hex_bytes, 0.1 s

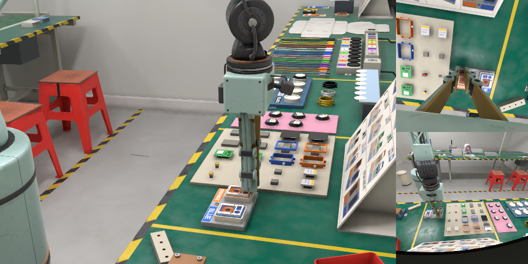R 91 515 1017, 0 100 0, -28 0 -96, 14. Camera 1371, -1 37 93, 100 4 0

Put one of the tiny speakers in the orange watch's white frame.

8037FE80C7EC7EB7FFD52
